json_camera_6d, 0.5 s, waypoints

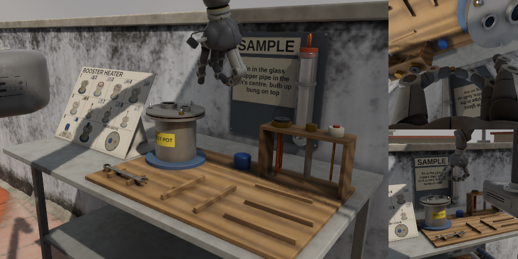R 92 -130 970, 16 87 46, -49 -34 81, 7, tips 0 -17 158, 30 97 176, 0 13 160, -30 95 176. Base. Camera 385, 0 -97 -26
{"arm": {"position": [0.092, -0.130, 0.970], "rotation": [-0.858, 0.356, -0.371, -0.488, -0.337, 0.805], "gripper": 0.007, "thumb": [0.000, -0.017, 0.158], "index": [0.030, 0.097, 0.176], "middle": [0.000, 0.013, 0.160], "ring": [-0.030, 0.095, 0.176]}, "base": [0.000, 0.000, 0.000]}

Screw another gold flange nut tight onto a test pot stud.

{"arm": {"position": [0.008, -0.122, 1.080], "rotation": [-0.609, 0.427, -0.668, -0.788, -0.229, 0.572], "gripper": 0.000, "thumb": [0.000, -0.009, 0.154], "index": [0.030, 0.097, 0.176], "middle": [0.000, 0.001, 0.154], "ring": [-0.030, 0.095, 0.176]}, "base": [0.000, 0.000, 0.000]}
